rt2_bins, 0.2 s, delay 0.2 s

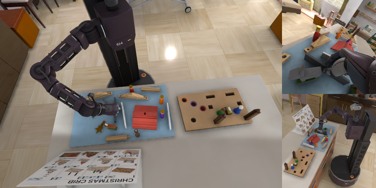R 407 -220 777, -23 9 -97, 35 94 0, 4, tips 13 32 105, 20 48 105, 6 47 106, -8 34 54, -18 33 49. Base. Camera 822 -189 1597, -46 16 -87, 45 89 -7

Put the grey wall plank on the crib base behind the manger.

0 129 130 154 128 128 126 255 127 127 129 128 128 128 128 128 128 128 128 127 128 128 127 128 128 128
